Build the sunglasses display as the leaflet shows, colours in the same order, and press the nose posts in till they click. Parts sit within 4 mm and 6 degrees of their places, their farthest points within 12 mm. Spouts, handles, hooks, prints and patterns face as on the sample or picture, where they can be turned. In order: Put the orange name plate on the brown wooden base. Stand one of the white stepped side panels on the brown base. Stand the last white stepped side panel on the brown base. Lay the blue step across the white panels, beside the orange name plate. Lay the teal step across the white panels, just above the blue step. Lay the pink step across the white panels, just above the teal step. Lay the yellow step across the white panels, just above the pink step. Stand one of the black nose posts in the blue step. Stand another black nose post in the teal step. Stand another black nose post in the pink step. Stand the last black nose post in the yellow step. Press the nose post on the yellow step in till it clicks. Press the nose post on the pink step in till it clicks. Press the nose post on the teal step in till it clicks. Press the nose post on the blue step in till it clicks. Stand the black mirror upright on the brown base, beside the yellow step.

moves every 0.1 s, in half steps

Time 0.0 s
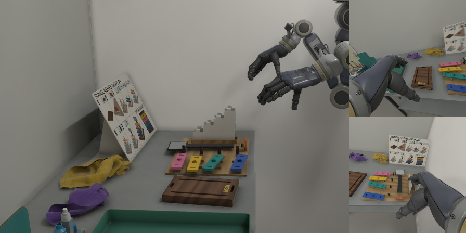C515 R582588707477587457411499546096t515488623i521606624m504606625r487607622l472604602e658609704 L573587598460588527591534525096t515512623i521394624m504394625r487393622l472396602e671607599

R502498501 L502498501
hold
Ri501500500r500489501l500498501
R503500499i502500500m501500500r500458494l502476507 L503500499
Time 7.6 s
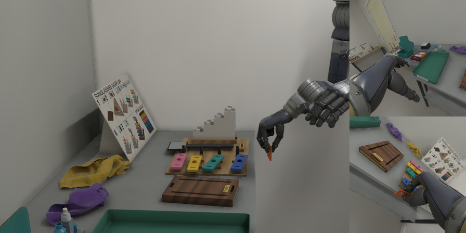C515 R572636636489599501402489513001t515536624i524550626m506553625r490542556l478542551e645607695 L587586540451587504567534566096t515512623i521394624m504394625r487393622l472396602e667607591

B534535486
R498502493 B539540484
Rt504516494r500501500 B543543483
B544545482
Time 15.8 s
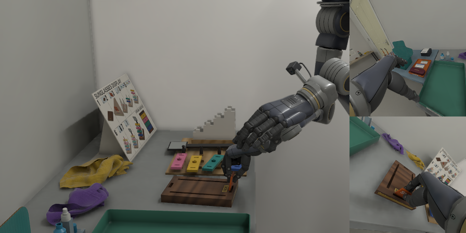C515 R537646599475596509408474530000t515538623i524551626m506552625r490542556l478542551e620608652 L541587503453587510574534558096t515512623i521394624m504394625r487393622l472396602e628607546

R502500501499502497500
R500500500500502494500
R498498499501500492500t505533483i494480490m499484490r500501500
R500498500501500492500
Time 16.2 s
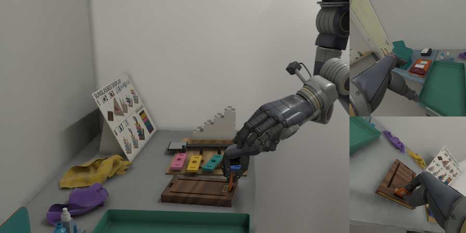C515 R537646599480597510408478531000t515538623i524551626m506552625r490543556l478542551e618607651 L541587503453587510574534558096t515512623i521394624m504394625r487393622l472396602e628607546

R499498502499500491500
R499498502499500491500
R497496501499500491500
R499498502501500492500
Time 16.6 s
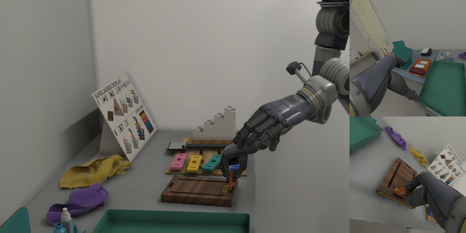C515 R537646599487599509406484531000t515538623i524551626m506552625r490543556l478542551e616607650 L541587503453587510574534558096t515512623i521394624m504394625r487393622l472396602e628607546

R499498502501500492500
R500498500501500492500
hold
hold
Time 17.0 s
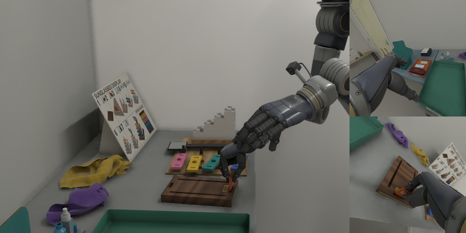C515 R537646599491599510406488531000t515538623i524551626m506552625r490543556l478542551e614606649 L541587503453587510574534558096t515512623i521394624m504394625r487393622l472396602e628607546

hold
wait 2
R501500503500498500500
R501502503498494499500
R502504501
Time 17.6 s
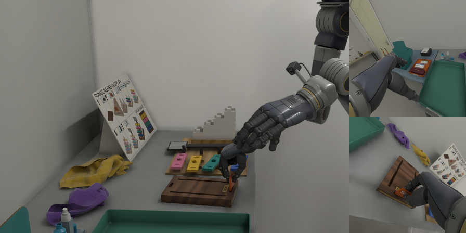C515 R537646599491599509405489529000t515538623i524551626m506552625r490543556l478542551e615607649 L541587503453587510574534558096t515512623i521394624m504394625r487393622l472396602e628607546

R502506501499498502500
R500510500
R502514501
R502516501
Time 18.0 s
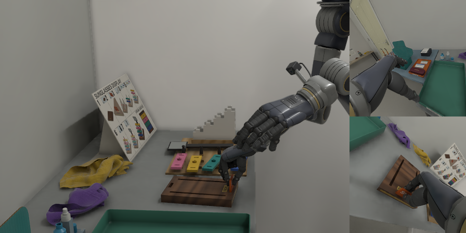C515 R537649599490599509405488528000t515538623i524551626m506552625r490543556l478542551e615607650 L541587503453587510574534558096t515512623i521394624m504394625r487393622l472396602e628607546

R502520501
R502514501
hold
hold
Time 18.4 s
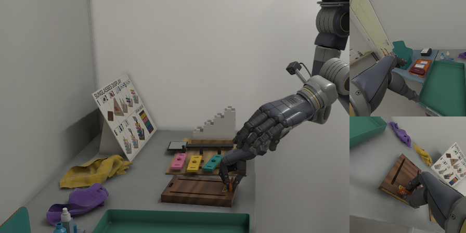C515 R537651598490599509405488528000t515538623i524551626m506552625r490543556l478542551e615607650 L541587503452587510574534558096t515512623i521394624m504394625r487393622l472396602e628607546

R501500503t502518493i497490496m500492495
Rt500499500i500499500m500499500
Rt500498500i500501500m500501500
R502498501t500497500i500502500m500502500
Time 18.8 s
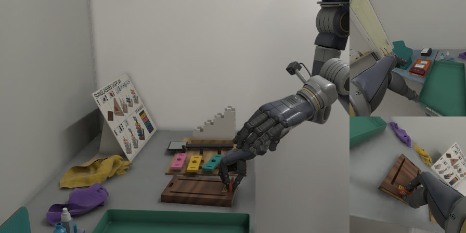C515 R537651599490599509405488528003t514535624i524552626m506553625r490543556l478542551e616607650 L541587503453587510574534558096t515512623i521394624m504394625r487393622l472396602e628607546

Rt500497500i501506501m500504500
Rt500493500i501512499m500509500r500499502l500499501
Rt500492500i501516498m500509500r500500504l501497503
Rt501496500i499510498r500499504l501498505
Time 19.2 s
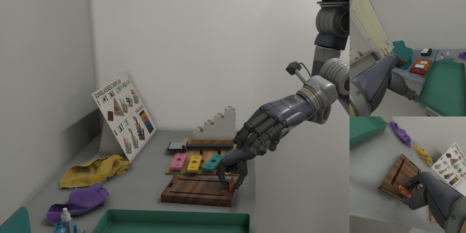C515 R537651598490599509405488528019t514528624i524563625m506562625r490543559l478540553e615607650 L541587503453587510574534558096t515512623i521394624m504394625r487393622l472396602e628607546

Rt501500500r500497504
Ri499499501r500497504l500500502
R501492503t500494501i500506501m500508501r500499504l500501503
R501476503i500507500r500500504
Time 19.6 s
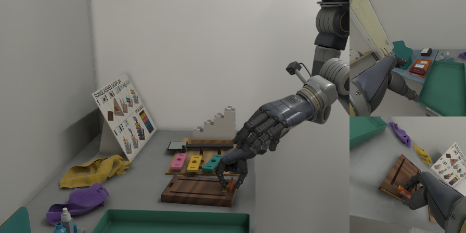C515 R537650599490599509405488528026t515526624i523568626m506567625r490540563l478540557e615607650 L541587503453587510574534558096t515512623i521394624m504394625r487393622l472396602e628607546

R500460511500504500500m500507500r500500502l500500503
R501448534503512499500t500497500r500500502
R500448561503520497500
R500458587505528498500
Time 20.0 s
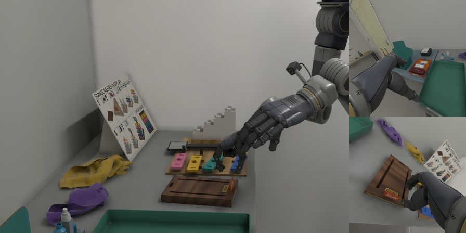C515 R537641605492599511407489536035t515522624i523572625m506572625r490540566l478539559e616607650 L541587503453587510574534558096t515512623i521394624m504394625r487393622l472396602e628607546

R499470601506532496500l501500501
R499478608506534496500
R498480609506536496500
R498482609506536494500
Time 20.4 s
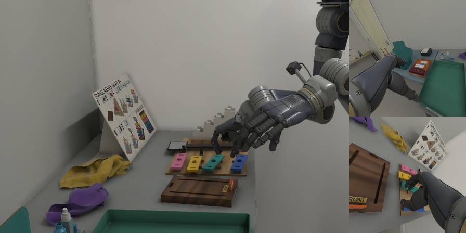C515 R536635631500599516421490561035t515522624i523572625m506572625r490540566l479539560e619607653 L541587503453587510574534558096t515512623i521394624m504394625r487393622l472396602e628607546

R499482608506536494500
R499482608506536494500
R498482609504536495500
R498482609504536495500
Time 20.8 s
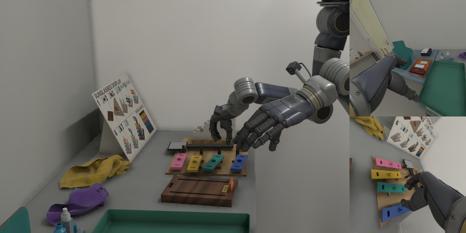C515 R536631655509598518440491580035t515522624i523572625m506572625r490540566l479539560e617607654 L541587503453587510574534558096t515512623i521394624m504394625r487393622l472396602e628607546

R498482609505534493500
R498482609505534493500
R498482609503536492500
R499482608502536494500e455486520
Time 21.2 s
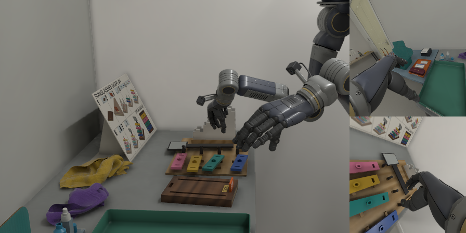C515 R535627679519597516463492593035t515522624i523572625m506572625r490540566l479539560e610606655 L541587503453587510574534558096t515512623i521394624m504394625r487393622l472396602e628607546

R499482608502534494500
R500482610503534492500
R498482609501536492500
R498482609500536494500
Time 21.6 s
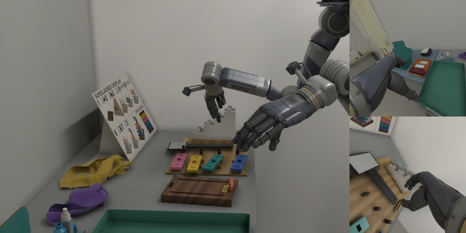C515 R535623703529595510489493599035t515522624i523572625m506572625r490540566l479539560e599601661 L541587503453587510574534558096t515512623i521394624m504394625r487393622l472396602e628607546

R499482608500534494500
R500486604500532494500
R500494591499528496500
R501508564501520498500
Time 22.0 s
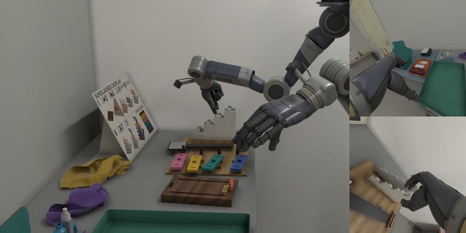C515 R535622722534594502509494599035t515522624i523572625m506572625r490540566l479539560e588592669 L541587503453587510574534558096t515512623i521394624m504394625r487393622l472396602e628607546

R501512534503512499500
R502506511
hold
hold
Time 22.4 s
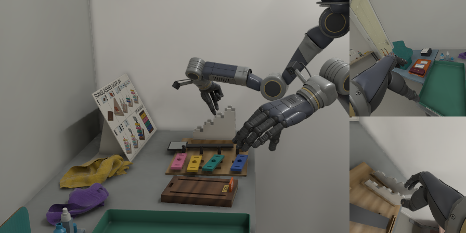C515 R535623726535594501515493599035t515522624i523572625m506572625r490540566l479539560e586590671 L541587503453587510574534558096t515512623i521394624m504394625r487393622l472396602e628607546

hold
hold
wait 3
R505512498t500505500i500495500m500495500
R510526497497502501500
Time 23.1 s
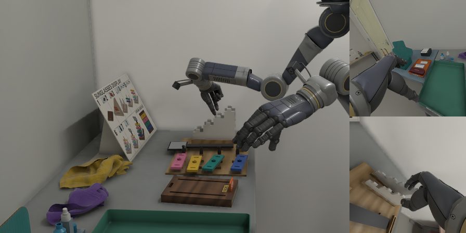C515 R535624726535594502514493599035t515522624i523572625m506572625r490540566l479539560e586591671 L541587503453587510574534558096t515512623i521394624m504394625r487393622l472396602e628607546

R513534498t500505500
R515534499500500500500t500504500i500495500m500495500
R515532499t500504500m500495500
R513526500t500504500i500495500m500495500
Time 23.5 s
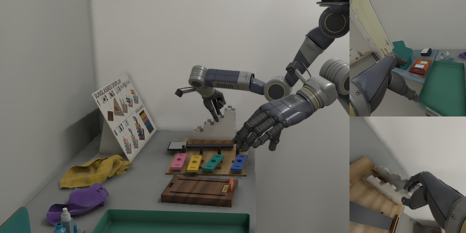C515 R537632726535594501515494599021t515528624i523565625m506564625r490540566l479539560e589593670 L541587503453587510574534558096t515512623i521394624m504394625r487393622l472396602e628607546

R508514501t500504500i500495500m500495500
Rt500504500i500495500m500495500
R503498499t500504500i500495500m500495500
Rt500504500i500495500m500495500
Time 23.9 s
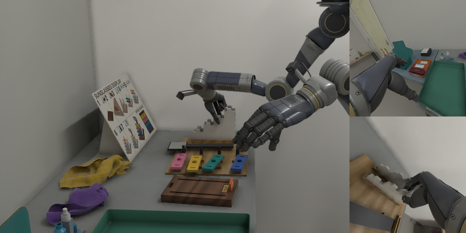C515 R538634726535594501515494599011t515533624i523559625m506558625r490540566l479539560e590594670 L541587503453587510574534558096t515512623i521394624m504394625r487393622l472396602e628607546

Rt500504500i500495500m500495500
Rt500505500i500495500m500495500
Rt500503500i500495500m500499500
Rt500504499i500498499m500498499
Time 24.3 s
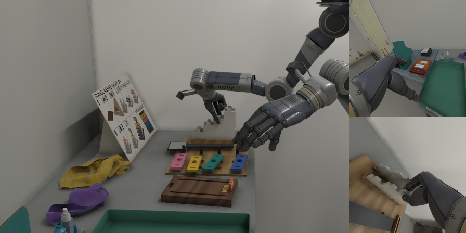C515 R538634726535594501515494599004t515535625i524555626m507555626r490540566l479539560e590594670 L541587503453587510574534558096t515512623i521394624m504394625r487393622l472396602e628607546

Rt501511496i499496498m499495497r500500498l500500498
Rt502517494i498494497m499492496r500500497
Rt502518493i498492497m499492496l500500497
Ri498491497m500491496r500500497
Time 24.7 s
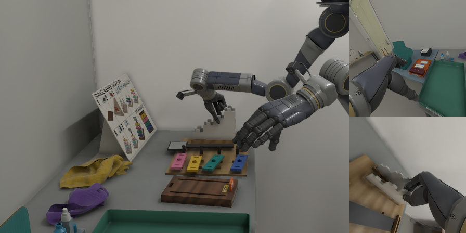C515 R538634726535594501515494599002t515538624i523555625m506554625r490540563l479540557e590594670 L541587503453587510574534558096t515512623i521394624m504394625r487393622l472396602e628607546

Rr500500497l501500498
Rl501501498
Rt501517494i498491496r500500497l501501498
R503496499
R503484499r500500497l500500498
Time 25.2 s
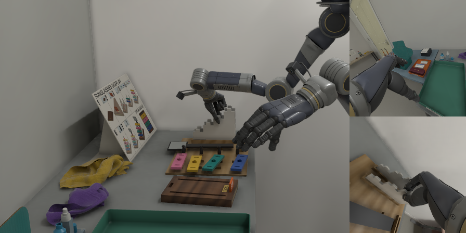C515 R538634726535594501515494599002t515537624i523554625m507554625r490540560l479540554e590594670 L541587503453587510574534558096t515512623i521394624m504394625r487393622l472396602e628607546

R503466499
R501450496500498500500r500501497l500500498
R500442489500494500500
R495446473500482500500
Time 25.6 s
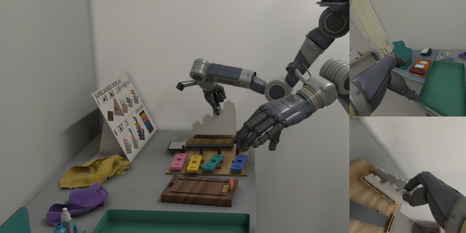C515 R538623724534594502511494599002t515537624i523554625m507554625r491541557l479540552e589593670 L541587503453587510574534558096t515512623i521394624m504394625r487393622l472396602e628607546

R491452452500470500500r499501499l500501499
R491466442500464500500
R489480441500462500500
R489490441500462500500i498492497r500502499
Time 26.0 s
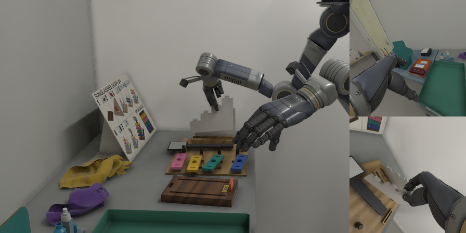C515 R535617713533594512484494598002t515537624i523554625m507554625r490542556l478541551e594597666 L541587503453587510574534558096t515512623i521394624m504394625r487393622l472396602e628607546

R487494440498462499500
R489496441498464499500
R489498441500464500500
R489498441500462500500
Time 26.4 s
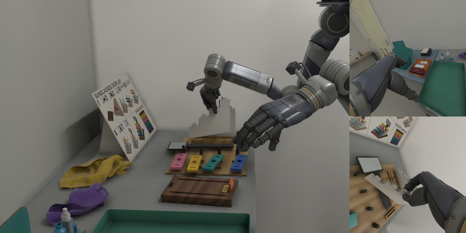C515 R532617700529594520457494590002t515537624i523554625m507554625r490543556l478542551e600601662 L541587503453587510574534558096t515512623i521394624m504394625r487393622l472396602e628607546

R489496439498462499500
R491496442497462501500
R491498442500462500500
R489498441500462500500
